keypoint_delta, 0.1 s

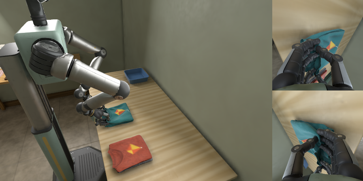R -210 848 830, 59 76 27, -73 64 -22, 0, tips 0 -6 142, 23 7 144, 0 12 147, -23 4 144. L -264 847 963, 63 76 17, 70 -65 31, 0, tips 0 3 142, 23 -2 144, 0 -13 148, -23 -1 144. Base. Camera 897, 0 57 82, 100 0 0

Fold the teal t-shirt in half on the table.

R500499500502499500495504498t500506497i500500500m500491497r500500500 L501499500497503499496503499t500494497i500500500m500511496r500500500 B500500500
